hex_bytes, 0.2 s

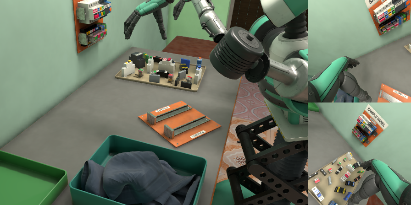R 173 344 1370, 0 100 0, -100 0 5, 96, tips 15 -12 123, 21 106 124, 4 106 125, -13 107 122, -28 104 102. L -12 304 960, 0 100 0, 100 0 -5, 96, tips 15 12 123, 21 -106 124, 4 -106 125, -13 -107 122, -28 -104 102. Base. Camera 628, 2 50 86, 100 -4 0

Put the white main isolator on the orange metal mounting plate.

8008008008008008000008008008008008008008008008008008008008008008008008008008008008000008008008008008008008008008008008008008008008007AC7AB91A
